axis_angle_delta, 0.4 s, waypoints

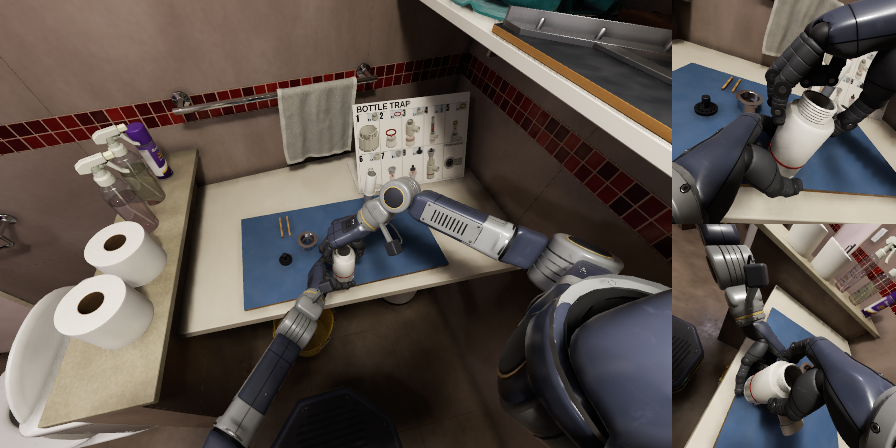R 450 -126 920, 2 -2 -100, 17 99 -1, 52, tips 15 13 124, 24 79 125, 7 80 125, -10 43 56, -22 42 51. L 450 -128 839, 21 -81 -55, -97 -25 0, 67, tips 15 -6 125, 24 -88 126, 6 -88 125, -10 -40 66, -21 -39 60. Base. Head -14 52. Camera 106 -20 1520, 60 -15 -79, -24 -97 0

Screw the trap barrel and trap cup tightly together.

right position: 0.0 -0.2 0.0; rotation: -0.06 -0.04 -1.00 0.4; gripper: 3.7; thumb: 0.2 3.7 -1.0; index: -0.3 -1.9 -0.4; middle: 0.0 -1.8 -0.5; ring: 0.1 -0.1 0.1; little: 0.1 -0.1 0.1
left rotation: -0.26 0.14 -0.95 0.5; gripper: 5.8; thumb: 0.0 -0.4 0.0; index: 0.0 0.4 0.0; middle: 0.0 0.5 0.0; ring: 0.0 0.0 0.0; little: 0.0 0.0 0.0
base: 0.0 -0.1 0.0
head: 0.1 0.0
